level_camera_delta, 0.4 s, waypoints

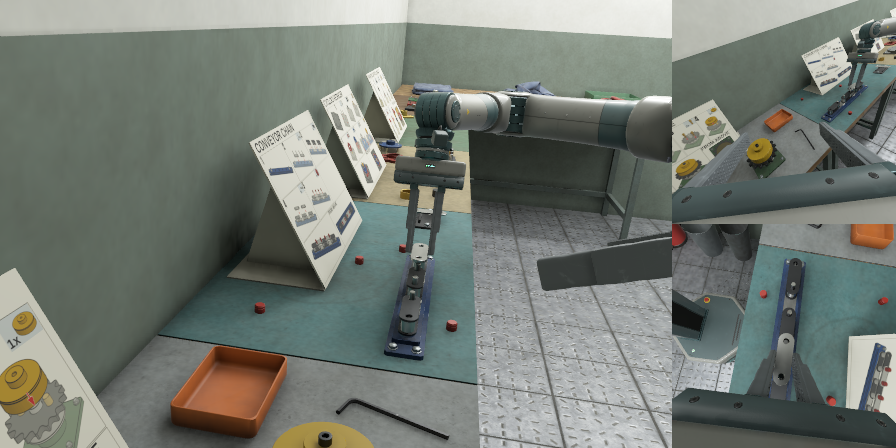R 181 407 1077, -8 94 -34, -98 -1 20, 29. L 224 183 471, -67 44 60, 71 12 69, 128. Base. Camera 488, 2 32 95, 100 -6 0

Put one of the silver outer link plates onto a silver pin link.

R500503501500501500490 L500500499500500500500 B500499500
